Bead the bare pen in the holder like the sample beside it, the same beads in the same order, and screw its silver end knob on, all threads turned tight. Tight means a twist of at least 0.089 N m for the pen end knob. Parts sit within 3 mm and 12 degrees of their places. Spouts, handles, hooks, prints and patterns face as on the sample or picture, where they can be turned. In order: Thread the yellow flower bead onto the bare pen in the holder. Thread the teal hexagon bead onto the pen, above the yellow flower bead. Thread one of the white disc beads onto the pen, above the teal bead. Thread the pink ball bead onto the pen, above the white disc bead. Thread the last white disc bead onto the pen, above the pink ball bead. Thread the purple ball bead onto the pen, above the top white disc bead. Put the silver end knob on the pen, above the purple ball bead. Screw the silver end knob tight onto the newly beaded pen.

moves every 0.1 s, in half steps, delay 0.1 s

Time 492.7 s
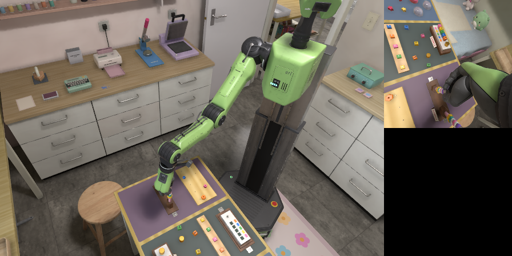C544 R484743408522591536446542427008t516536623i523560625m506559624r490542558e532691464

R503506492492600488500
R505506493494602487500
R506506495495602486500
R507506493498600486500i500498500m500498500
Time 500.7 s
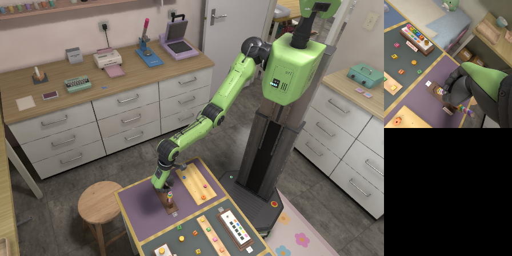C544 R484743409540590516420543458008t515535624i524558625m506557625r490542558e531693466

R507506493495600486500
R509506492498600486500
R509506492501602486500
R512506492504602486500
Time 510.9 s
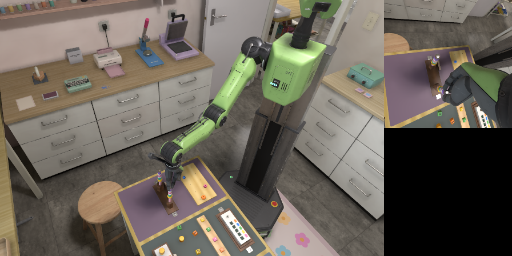C544 R485744409494585447516553583012t514533624i523560625m506561624r490544555e534694466

R504506486489406512500i500502500m500502500
R504504483491404517500t500499499
R504504480492404521500t501498499r500499502
R507502478495404521500t501499500r500499503
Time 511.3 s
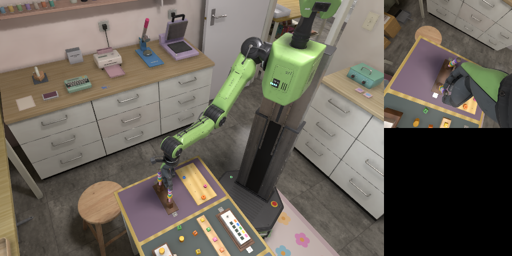C544 R484744410525581447454558567017t514531624i524563625m506563625r490544556e534699472

R508502476497406524500t501498500i500501500m500501500r500498506
R508502476500406527500m500501501r500498506
R511502477503406530500r500498506
R513502475506406530500i500501501r500499504
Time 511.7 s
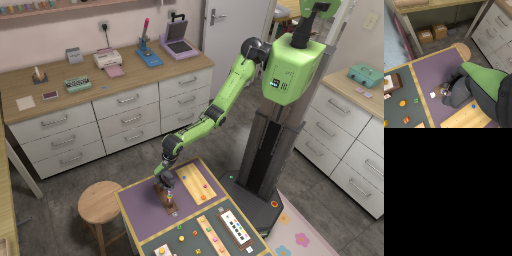C544 R484743409541586470413546516020t515529624i524564625m506564625r490541562e535701474

R515504475508408530500t500500501
R517502474510408532500r500500502
R518502475513408532500
R521502476515408532500
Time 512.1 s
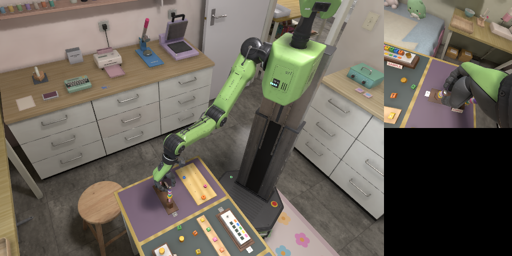C544 R484743409529596502415527455021t515529625i524565626m506564626r490540566e537702474

R522504477520410531500
R522506480522410531500
R521506481522410531500
R524506481524412530500t500502500i500498500m500499500
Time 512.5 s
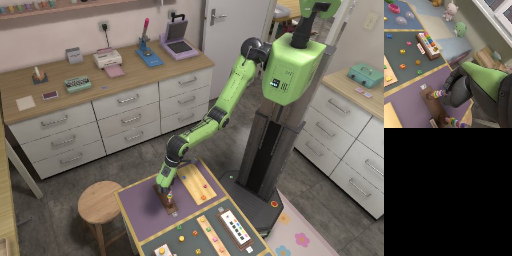C544 R484744409496597525457521412021t515529625i524565626m506564626r490540566e540703472

R522506483523422525500t501507498i500496499m500497499r500500499
R519506485520438519500t500502500i500498500m500499500r500499500
R518506487512466511500m500499500r500499500
R515504487504490504500r500500501
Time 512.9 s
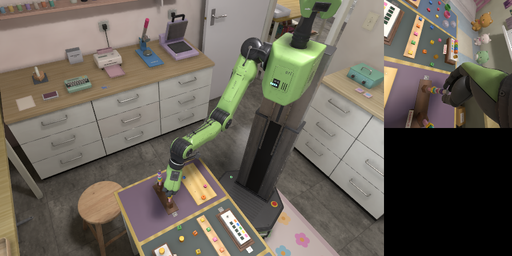C544 R485744408466590529502531405015t515533624i524562625m506563625r490540566e542703471

hold
hold
Rt500505500i500494500m500496500
R511502485500506500500t500506500m500495500
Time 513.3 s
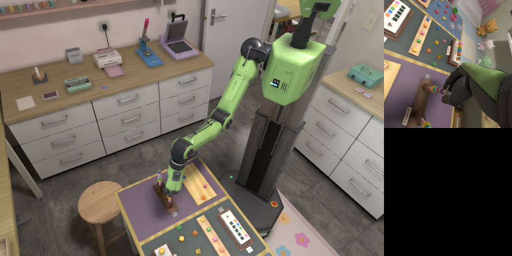C544 R485744408465589528504532405015t515532625i524561626m506562625r490540567e542703471

R509502486495524494500m500495500
R506504486486546488500t501506498i499496498m500499499r500500499
R505504488481566482500t502515495i498493497m500496497r500500497
R505504488477578478500t503520492i498491496m499493496
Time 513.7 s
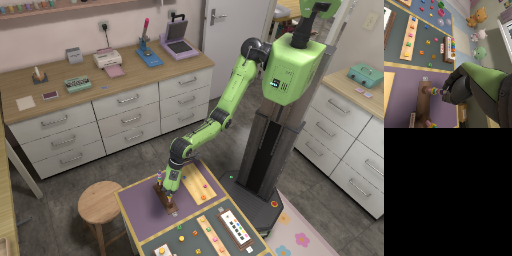C544 R485744408483594528476523406008t514535624i524558626m506559625r490540566e541703472

R503504489477584475500t504520492i498490496m499491496r500500497
R503504492479582473500t505522490i498488495m499489495r500500497
R505504490483572478500t506518493i498490496m500490496r500500497
R505504490487558482500t508519492i497489495m500490495r500500497
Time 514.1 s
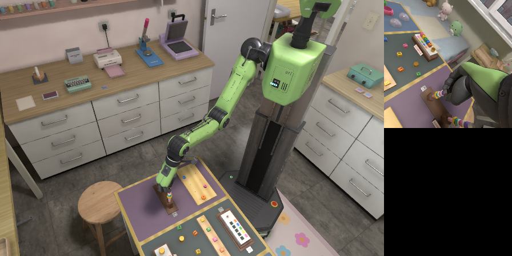C544 R485744409514598513431519431004t512538623i524557625m506558624r490540562e539704475

R508504488493534490500t506515495i497490497m500493497r500500497
Rt505516494i497490496
Rr500501497
Rm500494498
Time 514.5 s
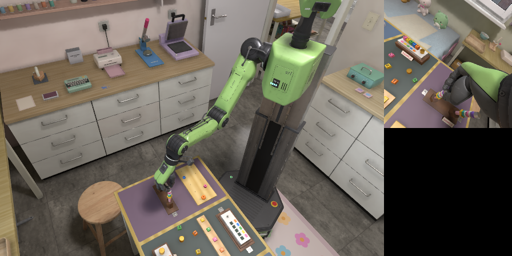C544 R484744409520598507422520441005t515538624i524558625m506557624r490540558e539704476

hold
Ri498489496r500501499
Rt502515494i498490496m500495498
Rt501507498i499495499m500498499
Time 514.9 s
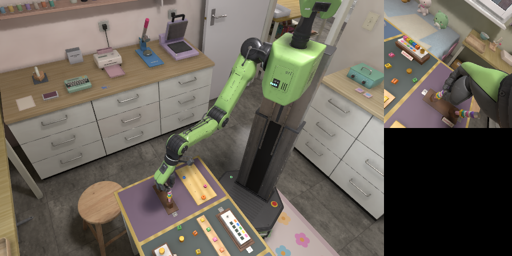C544 R484744409520598507422520441005t516538624i524558625m506557624r490542556e539704476

Rt500499500i500501500m500501500r500499501
R514504482508484503500t500498500i500502500m500502500
R514502479518460508500t500497500i500503500m500503500
R517502477526436511500t500497500i499504500m500504500
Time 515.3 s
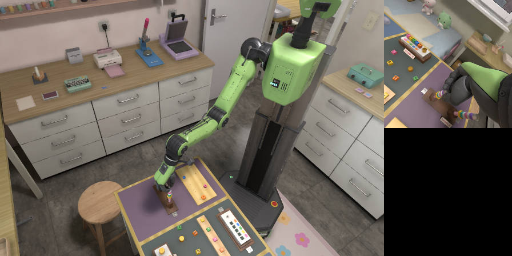C544 R484744409516598515431522431010t515535624i524561626m506559624r490541557e538702474

R518504475530420513500t500495500i499505500m500506501r500500503
R520504477533412510500i500503500m500504501r500499505
R521502478534408507500t500497500r500499506
R519504480534406505500r500500505
